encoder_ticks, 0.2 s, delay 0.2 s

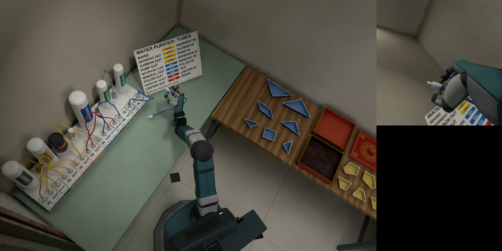R joints 18 33 112 -88 72, 686 -164 288, 91 31 28, 12 -84 53, 2, tips 17 34 106, 18 58 108, 6 45 63. Torso joints 480. Base. Camera -12 351 1580, 32 -33 -89, -56 -82 11
2252,2426,3317,1049,2871,2,17,34,106,18,58,108,6,45,63,480,0,0,2048

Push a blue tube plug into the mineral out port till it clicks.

2257,2371,3300,1064,2891,0,19,48,98,21,44,99,6,45,63,480,0,0,2048
